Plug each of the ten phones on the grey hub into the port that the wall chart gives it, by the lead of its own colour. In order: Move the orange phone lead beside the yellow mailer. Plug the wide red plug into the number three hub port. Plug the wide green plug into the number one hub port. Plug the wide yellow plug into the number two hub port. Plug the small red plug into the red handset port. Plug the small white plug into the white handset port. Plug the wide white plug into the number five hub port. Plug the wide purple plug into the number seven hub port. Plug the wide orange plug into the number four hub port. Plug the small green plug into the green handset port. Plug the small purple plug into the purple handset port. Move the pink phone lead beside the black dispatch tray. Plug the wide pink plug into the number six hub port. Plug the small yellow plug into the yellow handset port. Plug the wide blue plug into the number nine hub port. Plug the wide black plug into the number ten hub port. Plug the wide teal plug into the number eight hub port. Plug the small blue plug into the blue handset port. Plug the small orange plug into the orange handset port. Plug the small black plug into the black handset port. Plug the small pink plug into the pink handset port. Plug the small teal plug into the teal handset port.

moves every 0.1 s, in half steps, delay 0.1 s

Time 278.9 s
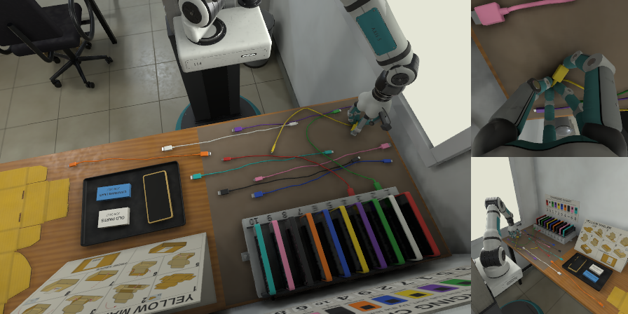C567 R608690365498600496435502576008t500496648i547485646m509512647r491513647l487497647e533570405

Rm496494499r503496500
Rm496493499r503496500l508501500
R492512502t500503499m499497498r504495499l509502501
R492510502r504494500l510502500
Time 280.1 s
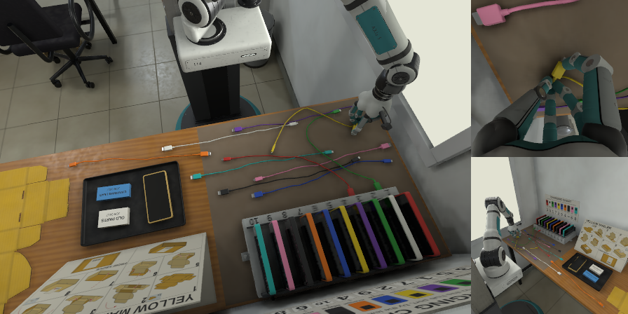C567 R608689365498600495435502576000t500496649i542486646m507508647r497508651l491498651e533569405

R495510503m491489492r510483490l521505489
hold
hold
R498498500500500500500r510483490
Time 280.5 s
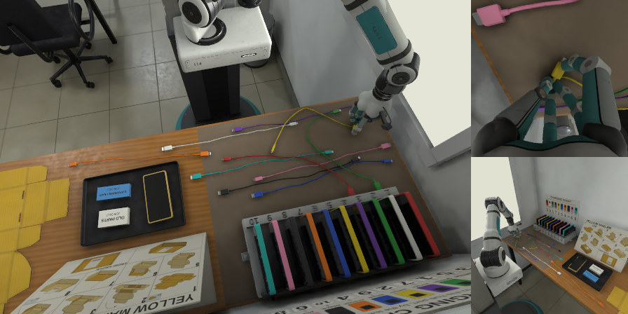C567 R608689365498600495435502576000t500496649i542487646m508508647r497507651l491498651e533569405

hold
hold
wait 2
Rt500511494m492492493r507486492l519505491
Rt500494501i495501499m502506499r496502499l500499498
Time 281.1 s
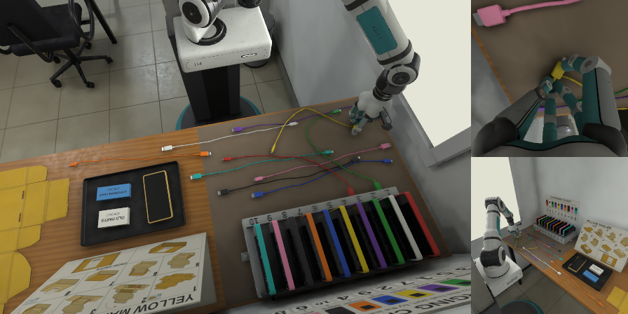C567 R608689365498600496435502576000t500496649i542486646m508508647r498507650l490498652e532569405

Rt500475501i499500500m513522500r482521500l477491498
Rt500464498i501500500m516525500r478527496l469489497
Rt500466497m517525501r477529496l471490497
Rm510514500r486518496l480493496
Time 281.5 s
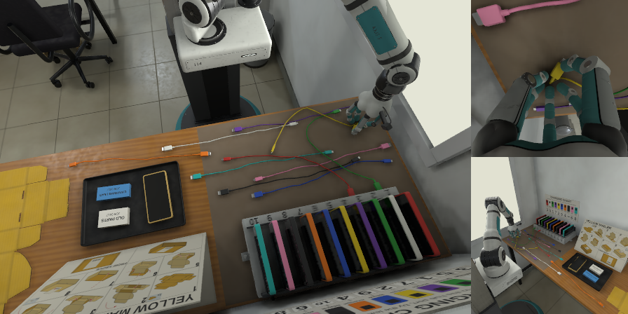C567 R608689365498600496435502576045t500469650i541487646m519526646r483523649l472491650e533569405

Rt500491498r493509499
Rr498503500
hold
Rl499500500
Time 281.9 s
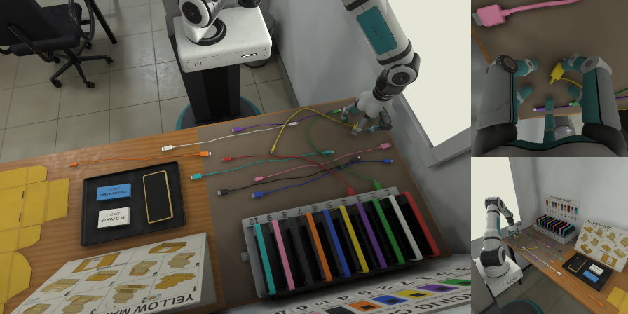C567 R608689365498600496435502576073t500456647i542486646m526536646r473536646l458486646e533569405

hold
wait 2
R495502503
R495502503500500502500
R497498503
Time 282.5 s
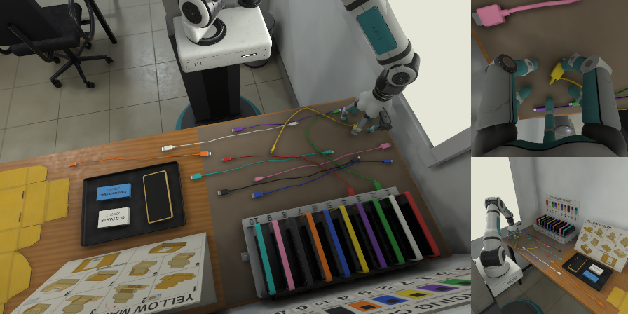C567 R608690365498600496435502576073t500455647i543486646m526536646r473536646l457486646e533569405

R499490502i500500501
R498478500
R495474497501500498500
R491478490507500496500
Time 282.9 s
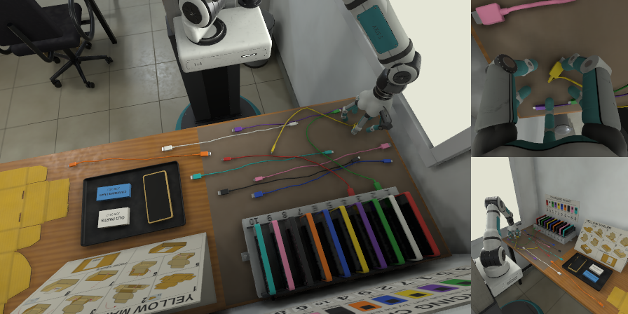C567 R608687365498600496435502576073t500455647i543486647m526536646r473536646l457486646e531568405

R490482484511500493500
R489484480513500493500
R489482480515500492500
R491482480515502492500
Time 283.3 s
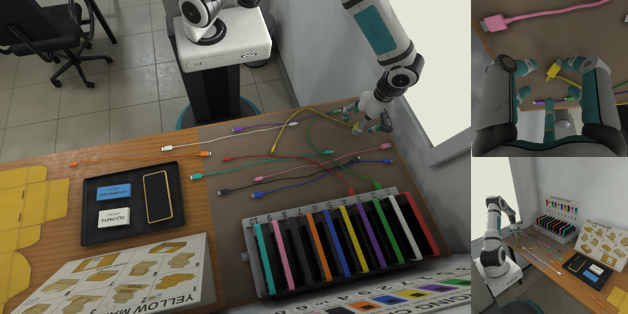C567 R606684362502600504435498576073t500455647i543486647m526536646r473536647l457486646e528567401

R492486485511502493500
R494492493
hold
hold
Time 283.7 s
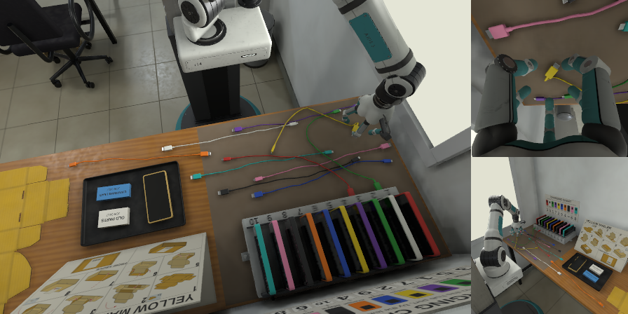C567 R605682359506599510435496576073t500455647i543486647m526536646r473536647l457486646e527567399

hold
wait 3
R504508516500496500500
R509516527500494500500
R511516526
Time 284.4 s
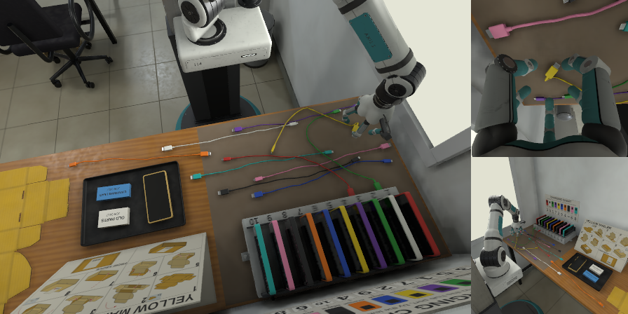C567 R606683361505599511434496575073t500455647i543486647m526536646r473536647l457486646e528567400

R507512521500498498500
R503516512500498498500
R499520504
R498520500
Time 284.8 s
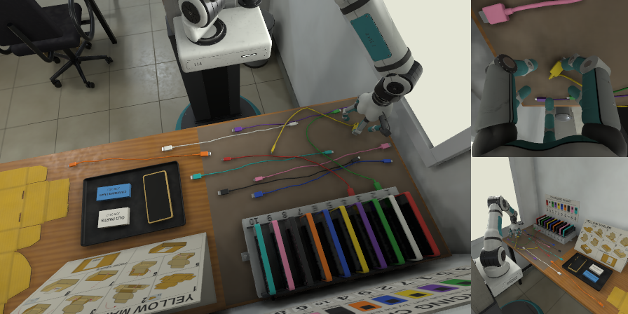C567 R608686364506599510433496574073t500455647i543486647m526536646r473536647l457486646e529568401

R498514500
R499514502i500499500
hold
Ri501498501
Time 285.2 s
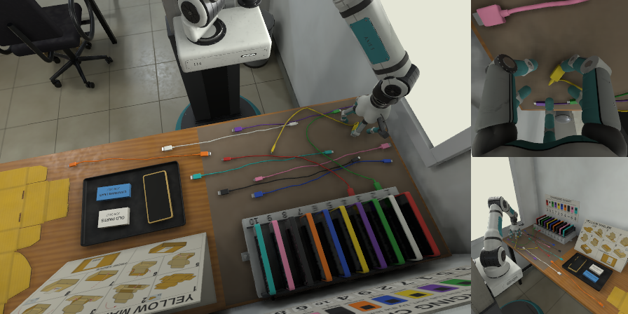C567 R608689364506599509433497574073t500455647i541488645m526536646r473536647l457486646e530570400

Ri502497502
Rt500502500i501498502m499499500r501499500l501500500
R497510505502500500500t500505500i498499502m497496500r503496500l504501500
R497510505500498500500t500505500
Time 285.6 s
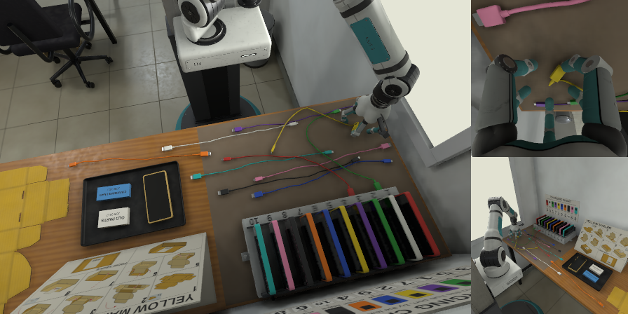C567 R608689364505600508433497574071t500457647i541488645m525535646r474535646l458486646e531570400

R498510507500498502500t500505500i498499502m497496500r503496500l504501500
R498510507500500502500t500505500i497499502m497496500r503496500l504501500
R497512505500500500500t500505500m497496500r503496500l504501500
R497512505500498500500t500505500m497496500r503496500l504501500
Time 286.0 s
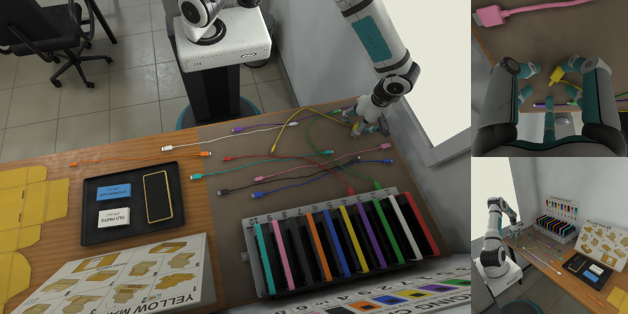C567 R608689364503600506433498574060t500463647i541488645m522531646r477531646l463488646e531570401

R498512507500498502500t500505500i497500501m497496500r503496500l504502500
R498512507500500502500t500505500i497500501m497496500r503496500l504502500
R498512507500500500500t500505500m497496500r503496500l504502500
R498512507500498500500t500505500m497496500r503496500l504501500
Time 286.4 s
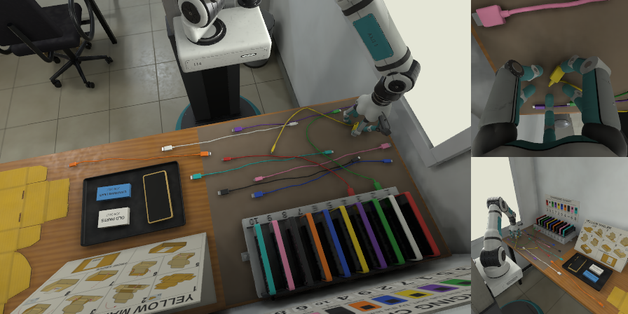C567 R608689364502600503432499574048t500469647i541488645m519526646r481527647l467489646e532570402

R498512507500498500500t500505500m497496500r503496500l504501500
R498512507500500502500t500505500m497496500r503496500l504501500
R498512507500500502500t500505500m497496500r503496500l504501500
R498512507500498500500t500505500i501498501m497496500r503496500l504501500
